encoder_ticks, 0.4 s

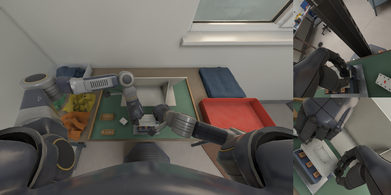R joints 61 40 -119 139 6 -89 52, 295 -64 941, 0 1 -100, 92 39 0, 21, tips 11 26 125, 24 63 126, 6 61 125, -9 40 59, -21 40 54. L joints 31 77 -100 100 113 -84 -95, 291 68 939, -1 0 -100, 94 33 -1, 22, tips 16 -28 125, 24 -64 125, 6 -64 125, -9 -40 59, -21 -40 53. Torso joints 626. Base. Head 0 58. Camera 102 -2 1472, 53 0 -85, 0 -100 0
2747,2501,690,3627,2120,1031,2637,21,11,26,125,24,63,126,6,61,125,-9,40,59,-21,40,54,2404,2927,905,3181,3333,1095,968,22,16,-28,125,24,-64,125,6,-64,125,-9,-40,59,-21,-40,53,626,0,0,2048,2047,2709

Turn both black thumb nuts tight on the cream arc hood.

2734,2492,694,3625,2111,1015,2641,31,16,23,124,24,69,126,6,69,125,-9,41,63,-20,38,57,2399,2927,905,3179,3332,1090,965,28,15,-25,124,24,-69,125,6,-68,125,-9,-40,60,-21,-40,53,626,0,0,2048,2047,2709
